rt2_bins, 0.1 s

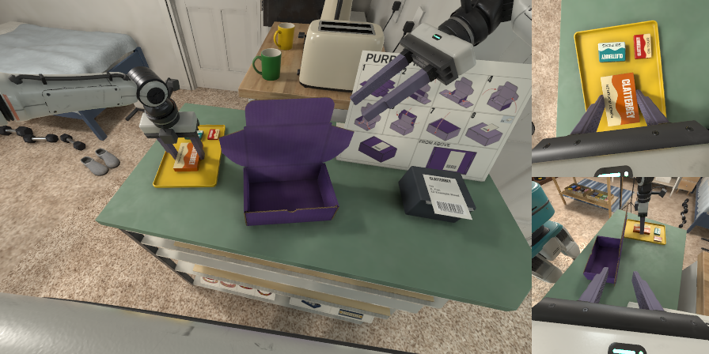R 573 -145 233, -21 67 -71, 97 24 -5, 55. L 573 309 18, 21 3 -98, 16 -99 0, 69. Base. Head 8 52. Camera 144 10 500, 61 8 -79, 13 -99 0

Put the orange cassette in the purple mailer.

0 128 128 128 128 128 128 145 128 128 138 128 128 128 137 128 128 128 128 128
